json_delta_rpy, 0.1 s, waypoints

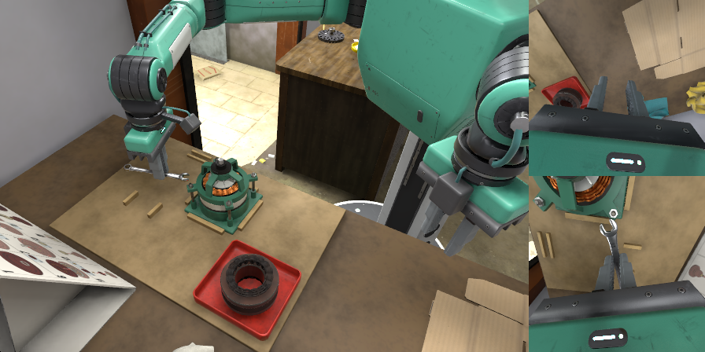R 678 -77 929, 0 0 -100, 63 77 -1, 10. L 406 353 1061, -1 0 -100, 0 100 0, 30. Base. Camera 754 502 1446, -35 -63 -69, -89 46 2

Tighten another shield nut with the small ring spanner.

{"right": {"position": {"x": -18.4, "y": -28.1, "z": -1.0}, "rotation": {"roll": 0.0, "pitch": 0.1, "yaw": 8.5}, "grip": 0.00}, "left": {"position": {"x": 0.0, "y": -0.5, "z": -0.1}, "rotation": {"roll": 0.0, "pitch": -0.3, "yaw": -0.1}}}
